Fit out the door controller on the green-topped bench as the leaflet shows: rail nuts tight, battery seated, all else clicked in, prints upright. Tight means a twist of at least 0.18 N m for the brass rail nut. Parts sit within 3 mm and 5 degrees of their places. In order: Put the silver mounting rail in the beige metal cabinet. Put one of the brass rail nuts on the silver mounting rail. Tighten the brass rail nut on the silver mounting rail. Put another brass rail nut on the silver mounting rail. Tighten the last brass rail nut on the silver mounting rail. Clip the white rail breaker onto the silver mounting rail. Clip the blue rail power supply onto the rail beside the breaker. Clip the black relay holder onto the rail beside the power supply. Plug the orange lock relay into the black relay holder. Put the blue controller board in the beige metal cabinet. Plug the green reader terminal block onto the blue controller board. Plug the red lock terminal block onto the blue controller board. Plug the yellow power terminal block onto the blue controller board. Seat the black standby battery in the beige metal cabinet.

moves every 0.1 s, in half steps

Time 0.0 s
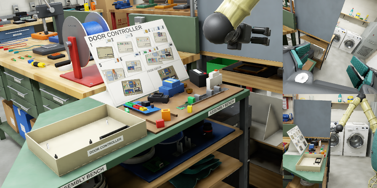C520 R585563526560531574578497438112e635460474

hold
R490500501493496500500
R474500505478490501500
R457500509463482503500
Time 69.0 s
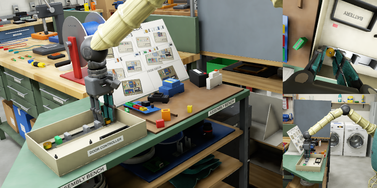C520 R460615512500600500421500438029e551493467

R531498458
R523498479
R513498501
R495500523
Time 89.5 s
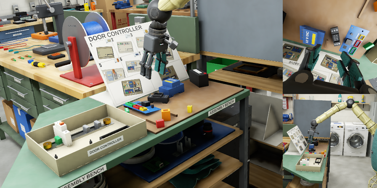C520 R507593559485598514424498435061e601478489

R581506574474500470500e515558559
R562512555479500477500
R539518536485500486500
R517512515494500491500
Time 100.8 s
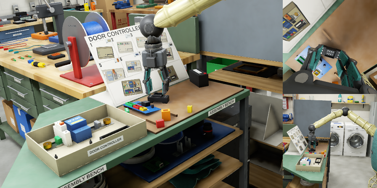C520 R507609549500600499594499467052e611504512

R500528500
hold
hold
R500498500500500500460
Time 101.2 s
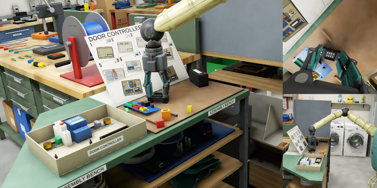C520 R507611549500600500594500467052e610505512

R500498500500500500460
R501500498500500500460
R501500498500500500466
hold
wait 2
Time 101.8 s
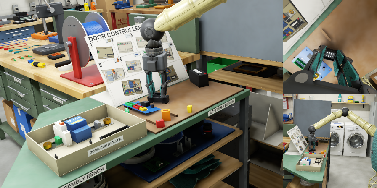C520 R507611549500600500594500467035e611505512

hold
hold
R498472499
R497444498502500501500
R487414490507504507500e523460481
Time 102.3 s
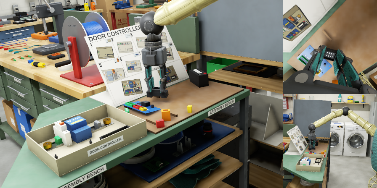C520 R507603549499600501594501466035e612502511

R474408477514508516500
R449428461524514529500
R426460445532518539500
R410480430529522541500e471430440
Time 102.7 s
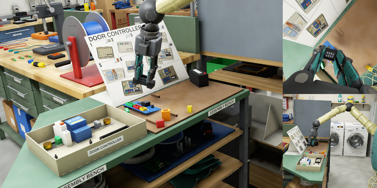C520 R494590540478595521586529459035e614489503

R403486421519522538500e446440436
R404492419505522529500e428458441
R404496419493522519500
R406502420481524504500
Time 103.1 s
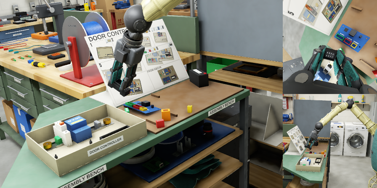C520 R474589523466590527571543445035e600479490

R407504423475524491500
R410506425468524475500e393552495
R416510427464522466500e383570495
R430530435467520463500e381580490
